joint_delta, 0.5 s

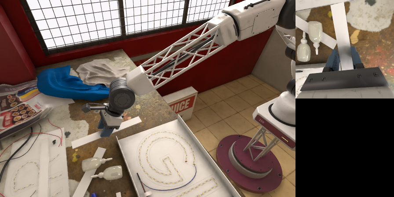R joints 11 39 7 73 11 32 160, 1156 -207 65, 51 0 -86, 1 -100 0, 34. Camera 1179 237 622, -33 -65 -68, -89 45 0

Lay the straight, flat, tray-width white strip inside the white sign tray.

R481427526566652531217495
